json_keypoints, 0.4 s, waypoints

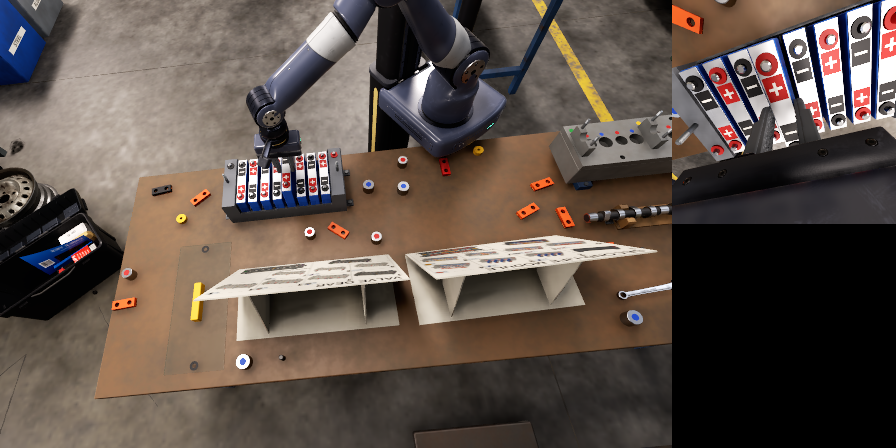R -35 -510 991, -1 0 -100, -52 -86 1, 26. Base. Camera 526 -678 1756, -39 21 -90, 58 81 -7
{"arm": {"points": [-34.5, -509.4, 1110.9, -23.5, -489.7, 990.8, -47.4, -529.3, 991.1]}, "base": [0.0, 0.0, 0.000]}

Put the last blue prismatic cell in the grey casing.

{"arm": {"points": [-34.9, -509.4, 1085.1, -30.7, -501.0, 965.1, -41.1, -518.1, 965.2]}, "base": [-0.1, 0.1, 0.000]}
